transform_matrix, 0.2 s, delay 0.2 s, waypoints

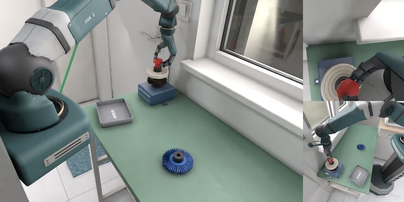R 703 104 210, -20 57 -80, 26 -75 -60, 26, tips 16 28 123, 21 69 126, 4 69 125. Camera -122 -455 625, 68 49 -55, 60 -80 3
matrix: 0.945 0.259 -0.198 0.703 0.326 -0.755 0.569 0.104 -0.002 -0.603 -0.798 0.210; gripper: 0.026; thumb: 0.016 0.028 0.123; index: 0.021 0.069 0.126; middle: 0.004 0.069 0.125

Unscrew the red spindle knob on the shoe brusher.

matrix: 0.264 0.772 -0.579 0.702 0.965 -0.211 0.158 0.109 0.000 -0.600 -0.800 0.210; gripper: 0.012; thumb: 0.015 0.034 0.121; index: 0.021 0.059 0.123; middle: 0.004 0.063 0.124
